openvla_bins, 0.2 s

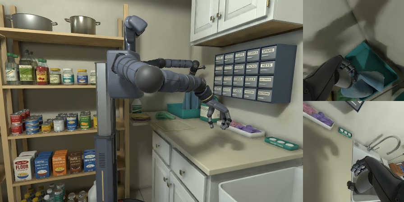R 313 118 825, -2 99 13, 100 2 -3, 31, tips 15 24 124, 21 70 125, 4 70 125, -13 70 122, -28 72 109. L 384 -138 1663, 4 100 6, 27 5 -96, 2, tips 14 -40 123, 21 -57 124, 4 -56 127, -13 -52 122, -28 -54 109. Base. Camera 1286, 1 -99 -13

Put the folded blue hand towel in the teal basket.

128 128 128 128 128 128 83 128 128 128 128 128 128 128 128 128 128 128 128 128 128 128 129 132 125 128 128 128 0 128 128 128 128 128 128 128 128 128 128 128 128 128 128 128 128 128 128
